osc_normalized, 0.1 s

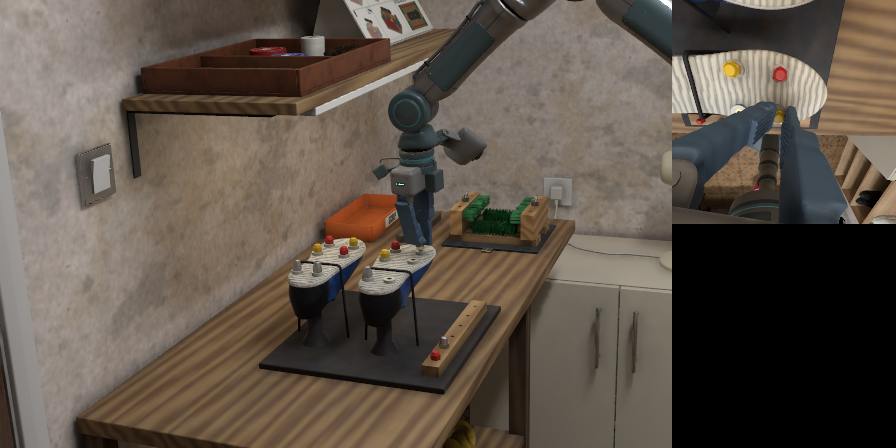R 609 -204 997, -3 -5 -100, -46 -88 6, 12. Camera 476 1542 1557, 16 -94 -29, -99 -15 -5

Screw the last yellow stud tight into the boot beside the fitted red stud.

[-0.003, 0.003, -0.010, 0.000, 0.000, 0.000, 0.80]
